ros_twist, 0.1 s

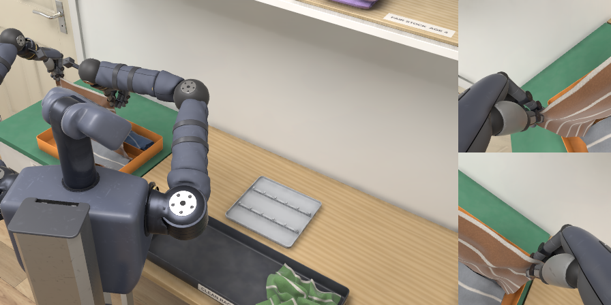R 592 98 272, 12 10 -99, 92 -38 7, 0, tips 14 45 125, 20 55 127, 3 49 126, -12 47 122, -28 49 110. L 713 322 272, 10 -5 -99, -87 48 -11, 0, tips 16 -47 124, 23 -55 127, 3 -45 124, -12 -47 122, -28 -49 109. Camera -746 -367 1183, 78 5 -62, 10 -99 5

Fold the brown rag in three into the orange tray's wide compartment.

right_twist: {linear: {x: -0.040, y: 0.022, z: -0.042}, angular: {x: -0.02, y: -0.04, z: 0.00}}
right_gripper: {position: 0.000}
right_thumb: {thumb_x: 0.000, thumb_y: 0.000, thumb_z: 0.000}
right_index: {index_x: 0.000, index_y: 0.000, index_z: 0.000}
right_middle: {middle_x: 0.000, middle_y: 0.000, middle_z: 0.000}
right_ring: {ring_x: 0.000, ring_y: 0.000, ring_z: 0.000}
right_little: {little_x: 0.000, little_y: 0.000, little_z: 0.000}
left_twist: {linear: {x: -0.037, y: 0.023, z: -0.047}, angular: {x: -0.01, y: -0.03, z: 0.00}}
left_gripper: {position: 0.000}
left_thumb: {thumb_x: 0.000, thumb_y: 0.000, thumb_z: 0.000}
left_index: {index_x: 0.000, index_y: 0.000, index_z: 0.000}
left_middle: {middle_x: 0.000, middle_y: 0.000, middle_z: 0.000}
left_ring: {ring_x: 0.000, ring_y: 0.000, ring_z: 0.000}
left_little: {little_x: 0.000, little_y: 0.000, little_z: 0.000}
